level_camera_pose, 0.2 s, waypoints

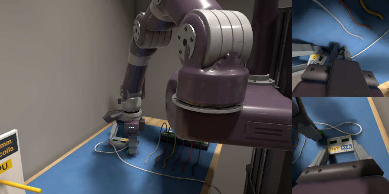R -87 474 958, -25 68 -69, -94 0 33, 74. L -36 468 873, 5 100 0, 2 0 -100, 19. Base. Camera 493, 1 29 96, 100 -2 0
R478619489475568431406500533074 L491617468505600500502500400019 B500500500

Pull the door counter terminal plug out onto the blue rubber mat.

R478619489475568431406500533064 L491618468504600500501500400000
